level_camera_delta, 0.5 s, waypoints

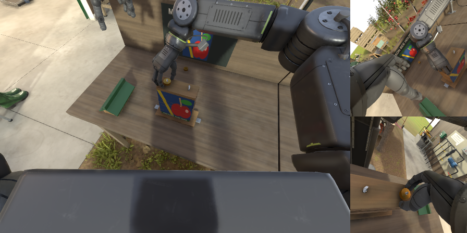R -31 350 338, 0 100 0, -78 0 -63, 38, tips 13 14 104, 19 64 105, 5 64 105, -8 34 55, -18 33 50. L -142 163 365, 0 100 0, -66 0 -75, 73, tips 12 3 105, 18 -82 106, 4 -83 106, -10 -83 102, -23 -82 89. Base. Camera 566, 0 88 47, 100 0 0

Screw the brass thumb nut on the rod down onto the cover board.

R503501495500500500499t500500500i500501500m500499500r500500499l500500500 L500501500500500500500t500500500m500500500r500499500l500500500 B500500500
